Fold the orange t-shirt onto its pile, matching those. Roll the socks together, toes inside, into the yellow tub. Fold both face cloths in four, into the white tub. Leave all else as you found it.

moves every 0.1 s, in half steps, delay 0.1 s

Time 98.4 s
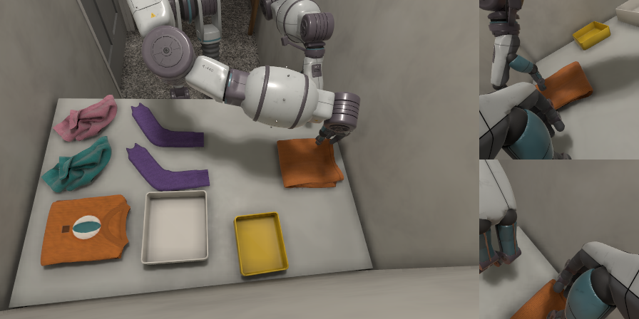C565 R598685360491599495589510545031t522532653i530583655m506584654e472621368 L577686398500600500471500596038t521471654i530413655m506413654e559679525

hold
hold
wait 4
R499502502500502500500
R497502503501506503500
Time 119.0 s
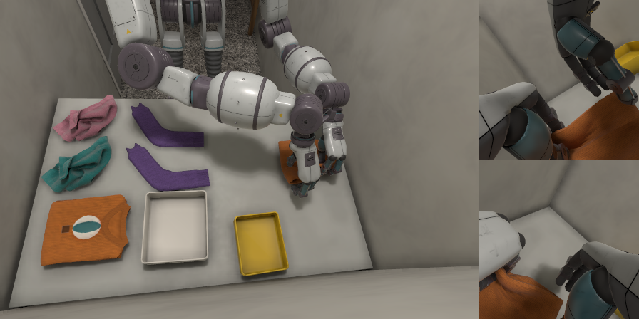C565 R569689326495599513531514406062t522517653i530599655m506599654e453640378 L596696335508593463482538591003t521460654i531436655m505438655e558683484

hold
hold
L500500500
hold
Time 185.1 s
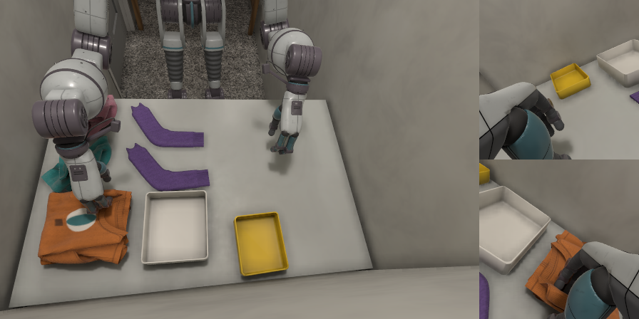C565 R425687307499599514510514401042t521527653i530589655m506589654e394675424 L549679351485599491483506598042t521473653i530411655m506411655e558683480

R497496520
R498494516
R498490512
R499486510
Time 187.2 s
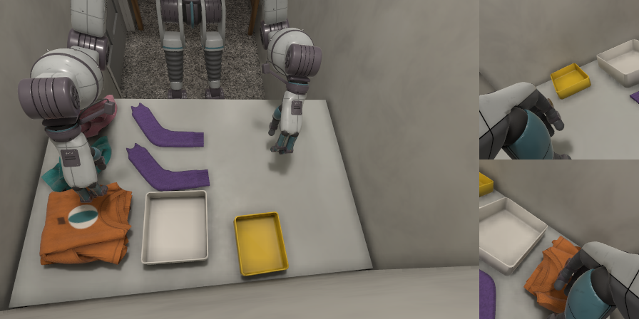C565 R425675310499599515510515402042t521527653i530589655m506589654e392674421 L549679352485599491483506598042t521473653i530411655m506411655e558683480

R509502467502500500500
R510500463504500501500
R510500461504500501500
R510502459504500501500
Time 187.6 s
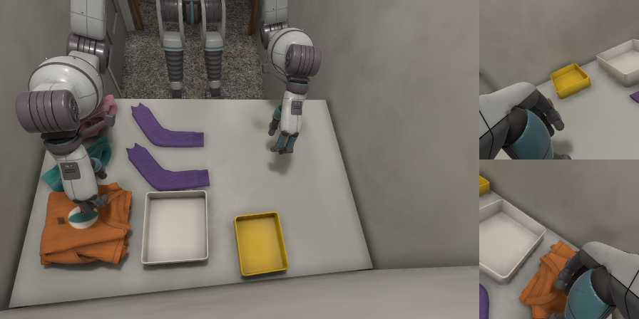C565 R427675302499598518510518402042t521527653i530589655m506589654e395671415 L549679352485599491483506598042t521473653i530411655m506411655e558683480

R512504459504500501500
R512502459504500501500
R512502461504500501500
R512504463504500501500
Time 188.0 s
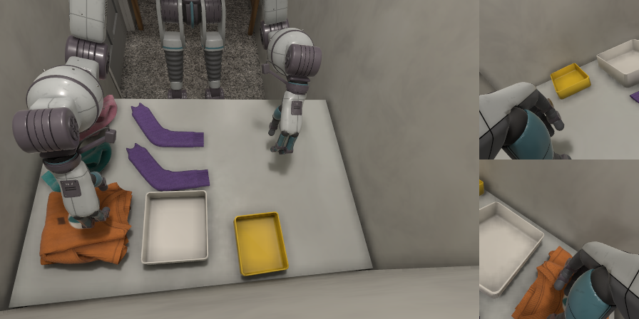C565 R429676294499598521510521403042t521527653i530589655m506589654e398667406 L549679351485599491483506598042t521473653i530411655m506411655e558683480

R511504465504500501500
R510508471
R510510477502500500500
R509520483
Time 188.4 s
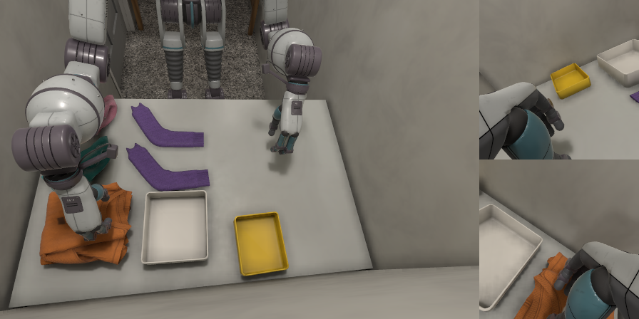C565 R432677288498597524510524403042t521527653i530589655m506589654e401664400 L549679351485599491483506598042t521473653i530411655m506411655e558683480

R506528485
R506534489
R503532492
R503526496
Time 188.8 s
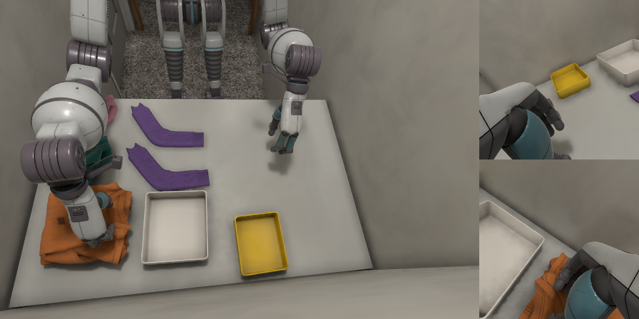C565 R433682285498597525510525404042t521527653i530589655m506589654e402663399 L549679352485599492483506598042t521473653i530411655m506411655e558683480

R500522498
R500518500
R500514498
R500510500
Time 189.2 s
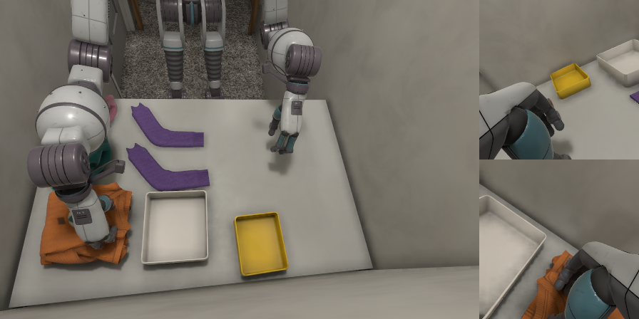C565 R433687284498597524510525404042t521527653i530589655m506589654e403664400 L549679351485599491483506598042t521473653i530411655m506411655e558683480

R500504500
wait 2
R501500496
R501500492
R502500488
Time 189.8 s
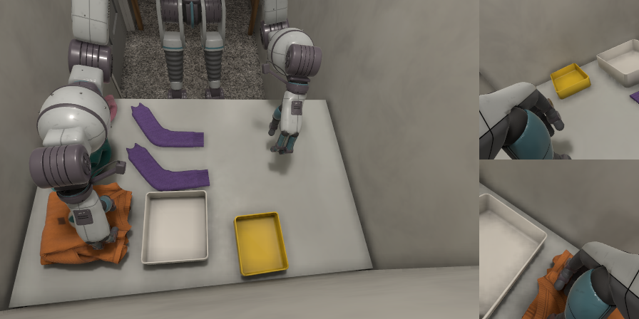C565 R433688284498597524510524403042t521527653i530589655m506589654e403664400 L549679351485599491483506598042t521473653i530411655m506411655e558683480

R500500486
R499500482
R499498480
R501500478
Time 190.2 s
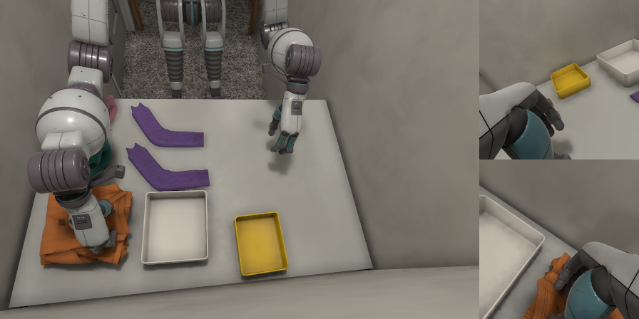C565 R433688282498597524510524403041t521527653i530589655m506589654e403663398 L549679351485599491483506598042t521473653i530411655m506411655e558683480

R502498476
R502500476
R499500480
R499500482
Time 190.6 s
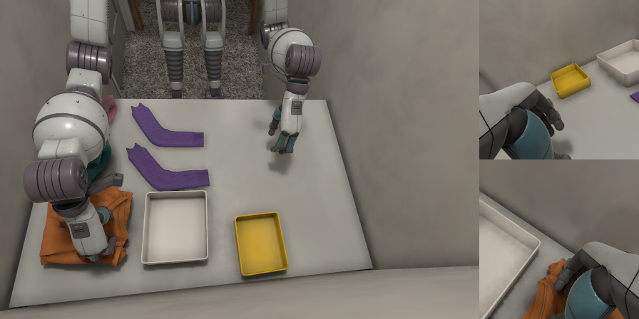C565 R434688277498597524510524404041t521527653i530589655m506589654e405660394 L549679351485599491483506598042t521473653i530411655m506411655e558683480

R500498484
R500500488
R500502490
R499500494
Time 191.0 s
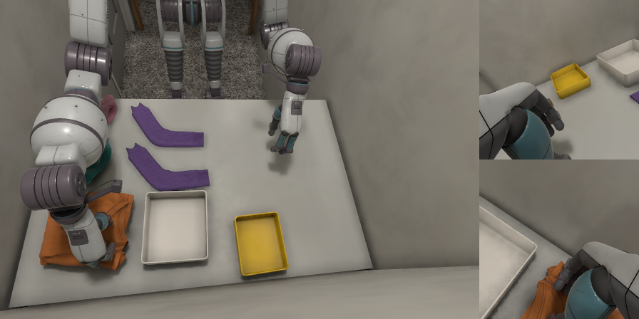C565 R434688273498597525510525404041t521527653i530589655m506589654e406658391 L549679351485599491483506598042t521473653i530411655m506411655e558683480

hold
hold
R500500500
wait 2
R500488500498498500500
R500474500494498499500
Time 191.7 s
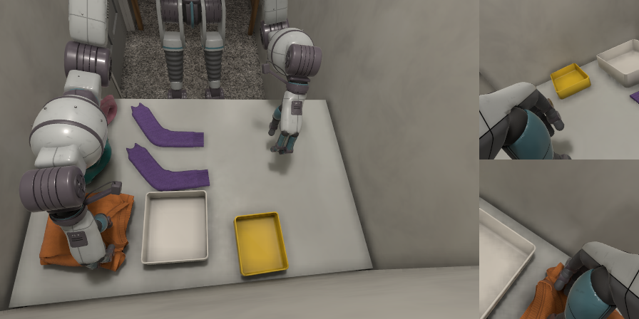C565 R433687272498597524510524403041t521527653i530589655m506589654e406658391 L549679351485599491483506598042t521473653i530411655m506411655e558683480

R500462502492498499500
R499460504492496499500
R499458504492494499500
R499460504490494499500
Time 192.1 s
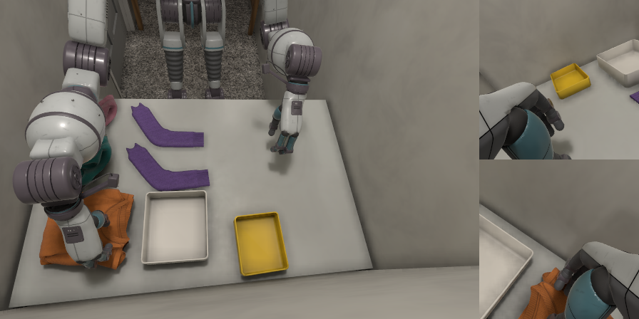C565 R433681273498598519512519403041t521527653i530589655m506589654e404658392 L549679351485599491483506598042t521473653i530411655m506411655e558683480

R499468506492494499500
R501474508492494499500
R506478513494492499500
R515480519494490497500
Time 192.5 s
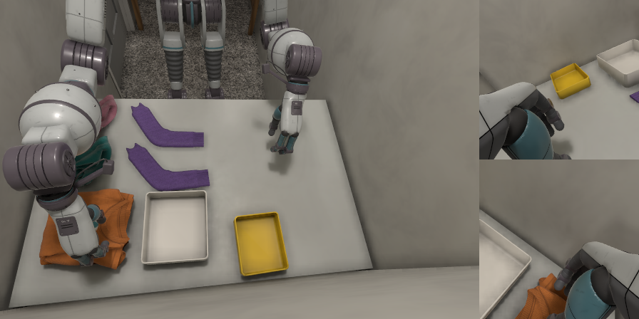C565 R433674274498599513516513402041t521527653i530589655m506589654e402659393 L549679351485599492483506598042t521473653i530411655m506411655e558683480

R524480528496488497500e506514517
R531482535496488497500
R540484544494488499500
R547486552494490499500
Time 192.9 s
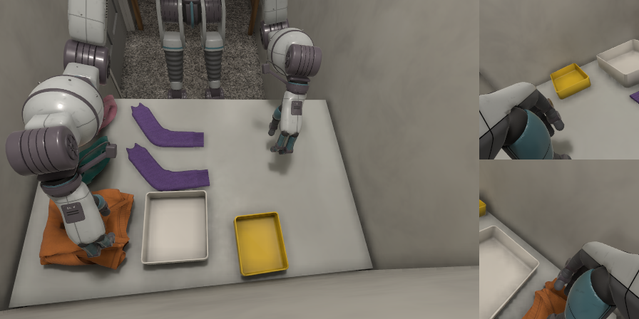C565 R437670278499600510523510403041t521527653i530589655m506589654e402662397 L549679351485599491483506598042t521473653i530411655m506411655e558683480

R554488557496490497500
R558490559496490497500
R560494560496490497500
R558496559496490499500
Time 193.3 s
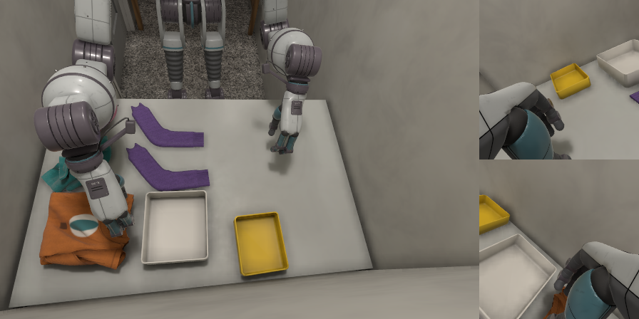C565 R447667288499600505530505405041t521527653i530589655m506589654e404667404 L549679352485599492483506598042t521473653i530411655m506411655e558683480

R552496554498492500500
R549496550498494498500e497510522
R546498545498494498500e476504515
R540498542498494500500e480502513
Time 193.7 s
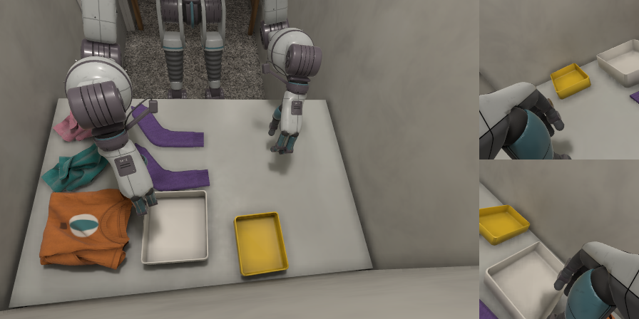C565 R458666300499600502536502407041t521527653i530589655m506589654e406671410 L549679352485599491483506598042t521473653i530411655m506411655e558683480

R535502538e498508516
R533500533500496498500
R521500519
R507500507
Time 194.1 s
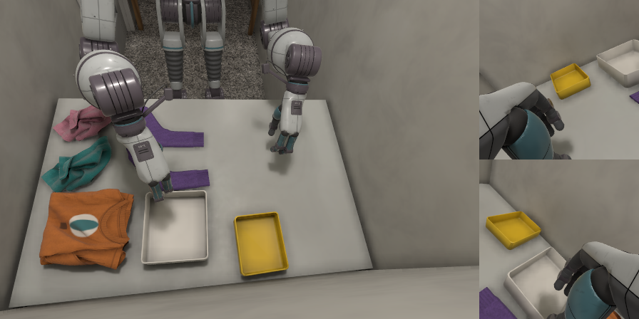C565 R467666309500600500539500408041t521527653i530589655m506589654e404672413 L549679351485599491483506598042t521473653i530411655m506411655e557682480

hold
hold
hold
hold
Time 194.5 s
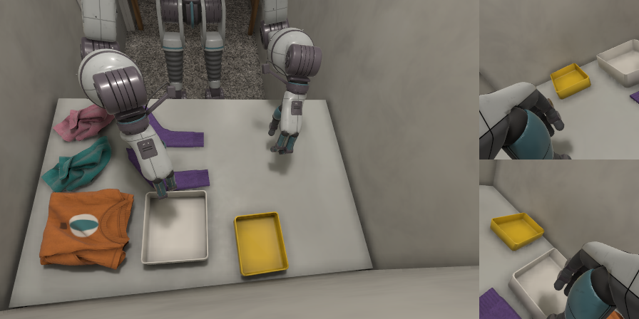C565 R468666310500600501540500408041t521527653i530589655m506589654e404672413 L549679351485599492483506598042t521473653i530411655m506411655e558683481

B496500500
B483500500
B467500500
R499494510498500500500 B455500501
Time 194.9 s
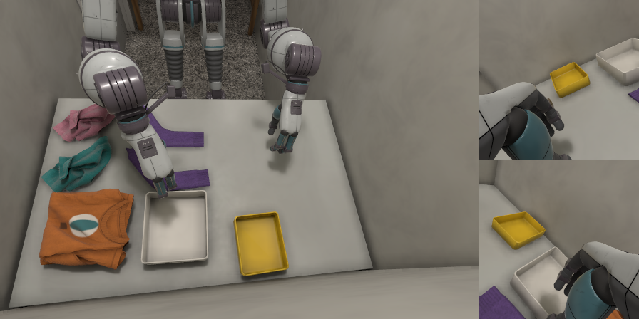C565 R468667312500600501540501408041t521527653i530589655m506589654e404672416 L548680354485599492483505598042t521473653i530411655m506411655e557682483

B454500501
B462500500
B479500500
hold
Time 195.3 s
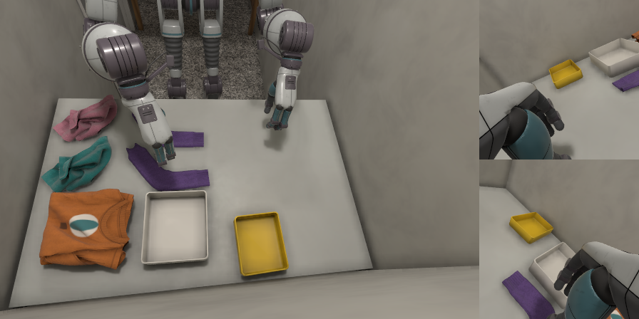C565 R465665331501600500540499408041t521527653i530589655m506589654e401672433 L546678373485598491483507598042t521473653i530411655m506411655e555683500

hold
hold
hold
hold
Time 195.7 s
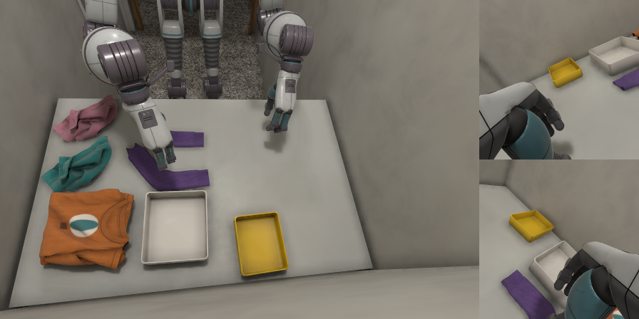C565 R465667330500600501540500408041t521527653i530589655m506589654e401672434 L546679371485599492483506598042t521473653i530411655m506411655e554683501

hold
hold
hold
hold
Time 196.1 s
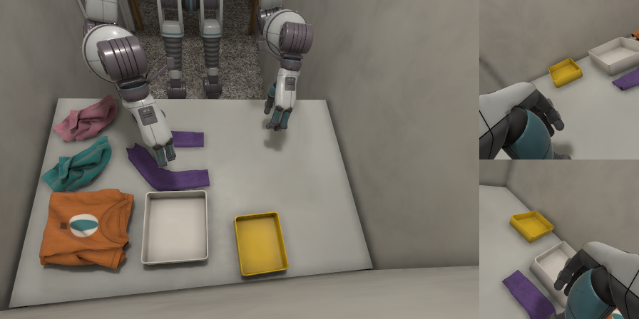C565 R465666331500600500540500408041t521527653i530589655m506589654e401672434 L546679373485599491483506598042t521473653i530411655m506411655e554683502

hold
R504498501500496500500
R510500500500490500500 L500500500500498498500
R512502498500486500500
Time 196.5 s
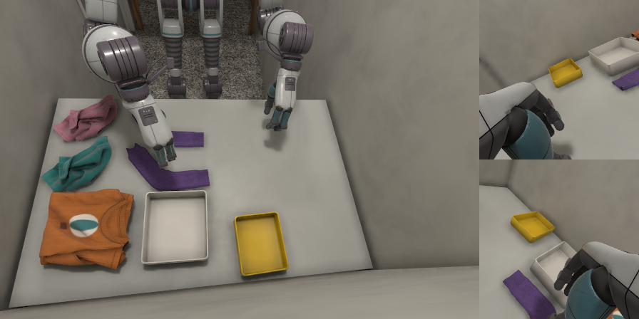C565 R466666331500600500542500409041t521527653i530589655m506589654e401672434 L546679373485599491483506598042t521473653i530411655m506411655e554683502

R515502496500486500500 L500500500502498498500
R515502496500484500500
R516502498500482500500 L502500502502498498500
R516502498500480500500 L502500502503498496500
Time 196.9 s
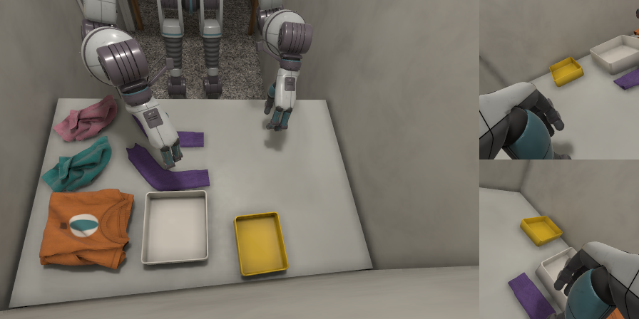C565 R468666330500600500550500413041t521527653i530589655m506589654e401671432 L546678373487599492481505598042t521473653i530411655m506411655e554683501

R521504497502478500500 L502500502
R521506495502476500500 L504500503501498496500
R523506495500474500500 L507502505503498496500
R523508497500472500500 L509500505503498496500
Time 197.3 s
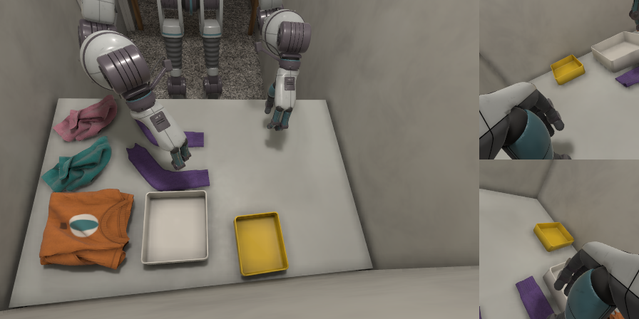C565 R473667330499600501565501424041t521527653i530589655m506589654e400669429 L547679373489599493480505598042t521473653i530411655m506411655e554683501

R525510498502470500500 L509498507503496496500
R525512496502468500500 L511500508503496496500
R525512494500466500500 L513500508503496496500
R523518493500464500500 L515500510503496494500
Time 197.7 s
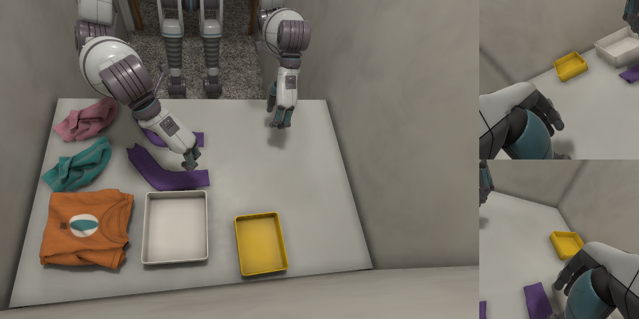C565 R478669329498600501580502440041t521527653i530589655m506589654e400666424 L549679375492600495478503597042t521473653i530411655m506411655e555682501

R523518493502464500500 L516498513503496494500
R523520493502464500500 L518500513503496494500
R523522493500464498500 L518500513505496497500
R523524495500464500500 L518500515505496497500
